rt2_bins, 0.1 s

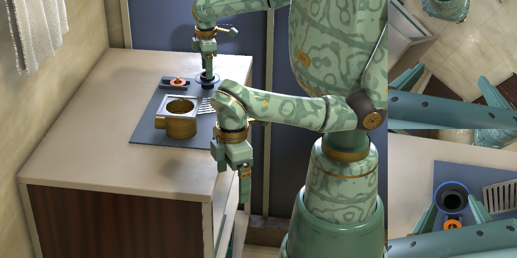R 178 -538 67, 0 0 -100, 21 98 0, 63. L 387 142 164, 0 0 -100, 0 100 0, 110. Base. Camera 837 1184 1048, -28 -79 -55, -93 36 -4

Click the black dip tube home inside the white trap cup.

0 128 128 126 128 128 128 108 128 128 128 128 128 128 0 128 128 128
